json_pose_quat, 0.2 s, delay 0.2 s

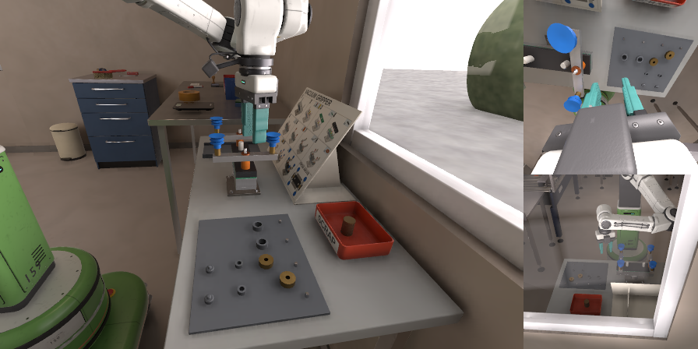R 639 -130 228, 0 1 -100, 32 -95 -1, 41. Base. Camera 564 -649 395, 16 88 -45, 99 -16 3
{"arm": {"position": [0.639, -0.130, 0.228], "rotation": [0.003, -0.987, -0.162, 0.000], "gripper": 0.041}, "base": [0.000, 0.000, 0.000]}

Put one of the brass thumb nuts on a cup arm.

{"arm": {"position": [0.643, -0.228, 0.214], "rotation": [-0.001, -0.976, -0.217, -0.002]}}
